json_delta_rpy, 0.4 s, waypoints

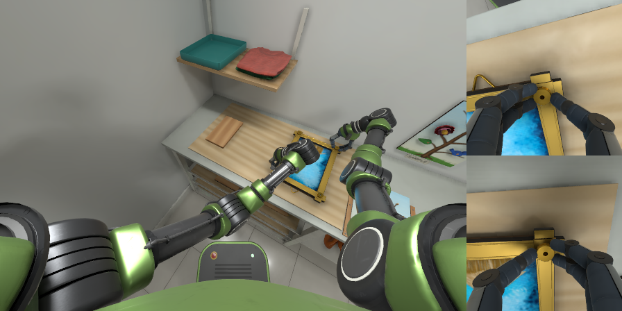R 639 -579 855, -2 -3 -100, -50 -87 3, 18, tips 0 -18 145, 12 16 146, -12 17 146. L 486 -223 855, -3 -2 -100, 76 65 -4, 17, tips 0 17 145, 12 -18 146, -12 -17 146. Base. Head 0 55. Camera 107 -4 1538, 57 0 -82, 0 -100 0

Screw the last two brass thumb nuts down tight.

{"right": {"position": {"x": 1.3, "y": -0.5, "z": 0.5}, "rotation": {"roll": -0.2, "pitch": 0.1, "yaw": -56.7}, "grip": 0.02, "thumb": {"thumb_x": 0.0, "thumb_y": 6.8, "thumb_z": -2.0}, "index": {"index_x": 0.0, "index_y": -4.3, "index_z": -1.5}, "middle": {"middle_x": 0.0, "middle_y": -7.0, "middle_z": -1.9}}, "left": {"position": {"x": 0.1, "y": -1.5, "z": 0.0}, "rotation": {"roll": -0.3, "pitch": -0.1, "yaw": -56.7}, "grip": 0.02, "thumb": {"thumb_x": 0.0, "thumb_y": -5.2, "thumb_z": -2.0}, "index": {"index_x": 0.0, "index_y": 7.2, "index_z": -2.0}, "middle": {"middle_x": 0.0, "middle_y": 5.5, "middle_z": -1.1}}, "head": {"pan": 0.0, "tilt": -0.1}}
